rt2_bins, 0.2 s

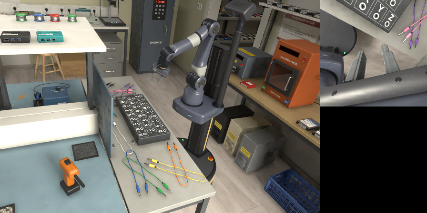R 326 -136 218, -4 -35 -94, 49 -82 29, 32. Base. Camera 1418 873 924, -65 -56 -52, -70 70 12

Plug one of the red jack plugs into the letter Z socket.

0 141 94 123 124 141 137 180 128 128 128
